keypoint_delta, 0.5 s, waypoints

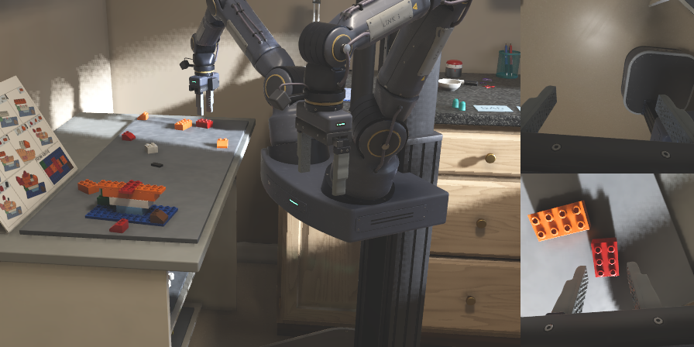R -181 562 2153, 0 100 0, 51 0 86, 43. L 107 390 1056, 0 100 0, -41 0 91, 110. Base. Camera 632, 0 34 94, 100 -1 0

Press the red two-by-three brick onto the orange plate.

R497527499500501501501501500 L500500500500500500500500500 B500500500
